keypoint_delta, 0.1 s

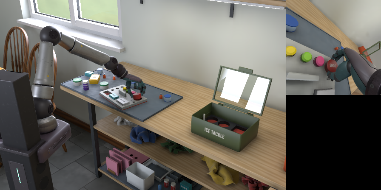R -55 827 1678, 14 97 -19, 95 -8 31, 41, tips 15 19 124, 24 75 126, 6 74 125, -10 43 56, -22 41 51. Base. Camera 879, -1 44 90, 100 2 0

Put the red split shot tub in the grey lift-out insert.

R506505491504501519476505510t501515498i499493498m500492498r500499500l501500501 B500500500
